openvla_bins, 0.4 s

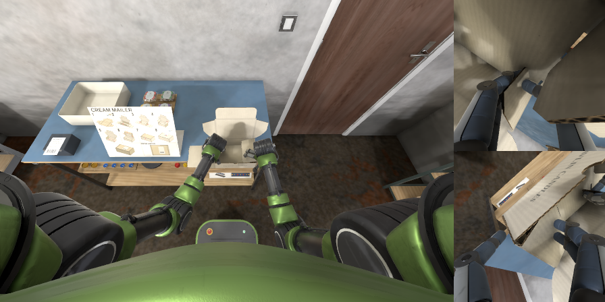R 148 45 926, -28 8 96, -80 -57 -19, 77, tips 0 -47 145, 12 47 147, -12 47 147. L -49 -3 994, 27 0 96, -87 43 24, 0, tips 0 -3 137, 12 -16 148, -12 -13 148. Base. Head 0 62. Camera 1696, 0 -47 -88

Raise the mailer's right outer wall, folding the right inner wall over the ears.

123 119 134 112 79 91 148 128 128 128 128 128 128 128 127 128 128 128 128 128 128 128 0 128 128 128 128 128 128 128 128 128 128 128 128 128 128
